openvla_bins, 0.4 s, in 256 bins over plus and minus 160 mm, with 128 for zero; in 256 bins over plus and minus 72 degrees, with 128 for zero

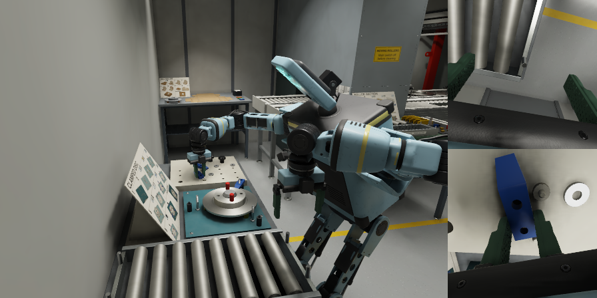R -121 129 1410, 1 94 35, 90 -17 41, 28. L 204 171 766, 2 94 34, 98 -8 16, 110. Base. Camera 622, -1 -94 -34

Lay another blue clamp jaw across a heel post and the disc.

135 86 99 128 126 127 32 128 128 128 128 128 128 255 128 128 128
